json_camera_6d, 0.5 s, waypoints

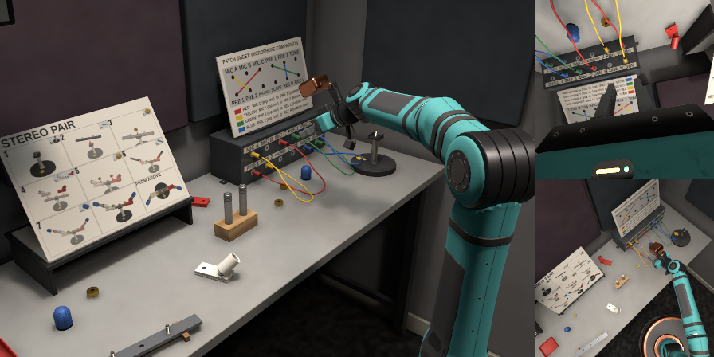R 117 -134 1504, -61 28 74, -67 33 -67, 32. Base. Camera 790, 0 -90 -45
{"arm": {"position": [0.117, -0.134, 1.504], "rotation": [0.433, 0.901, 0.019, -0.666, 0.334, -0.667], "gripper": 0.032}, "base": [0.000, 0.000, 0.000]}

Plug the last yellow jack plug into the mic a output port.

{"done": true}
